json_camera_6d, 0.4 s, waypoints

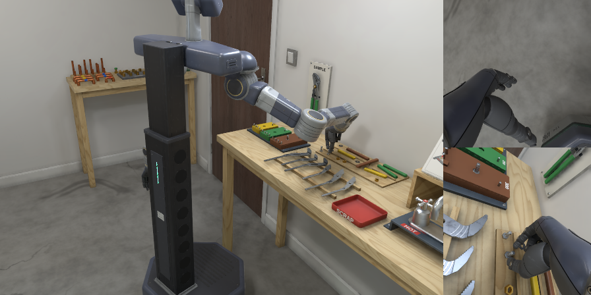R 487 2 1755, 0 91 42, -6 -42 91, 10, tips 15 29 124, 15 64 126, 6 44 74, -10 40 66, -21 39 60. L -378 227 2212, 26 97 -1, 49 -14 -86, 96, tips 15 12 123, 21 -106 124, 4 -106 125, -13 -107 122, -28 -104 102. Base. Camera 1612, 0 -91 -41
{"right": {"position": [0.487, 0.002, 1.755], "rotation": [-0.998, 0.026, -0.054, -0.060, -0.417, 0.907], "gripper": 0.010, "thumb": [0.015, 0.029, 0.124], "index": [0.015, 0.064, 0.126], "middle": [0.006, 0.044, 0.074], "ring": [-0.010, 0.040, 0.066], "little": [-0.021, 0.039, 0.060]}, "left": {"position": [-0.378, 0.227, 2.212], "rotation": [0.831, -0.219, 0.511, 0.492, -0.137, -0.860], "gripper": 0.096, "thumb": [0.015, 0.012, 0.123], "index": [0.021, -0.106, 0.124], "middle": [0.004, -0.106, 0.125], "ring": [-0.013, -0.107, 0.122], "little": [-0.028, -0.104, 0.102]}, "base": [0.000, 0.000, 0.000]}

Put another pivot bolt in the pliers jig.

{"right": {"position": [0.487, 0.008, 1.758], "rotation": [-0.998, 0.021, -0.056, -0.060, -0.407, 0.911], "gripper": 0.007, "thumb": [0.015, 0.032, 0.124], "index": [0.015, 0.060, 0.126], "middle": [0.006, 0.043, 0.073], "ring": [-0.010, 0.040, 0.065], "little": [-0.021, 0.039, 0.060]}, "left": {"position": [-0.378, 0.227, 2.212], "rotation": [0.832, -0.219, 0.511, 0.491, -0.138, -0.860], "gripper": 0.096, "thumb": [0.015, 0.012, 0.123], "index": [0.021, -0.106, 0.124], "middle": [0.004, -0.106, 0.125], "ring": [-0.013, -0.107, 0.122], "little": [-0.028, -0.104, 0.102]}, "base": [0.000, 0.000, 0.000]}
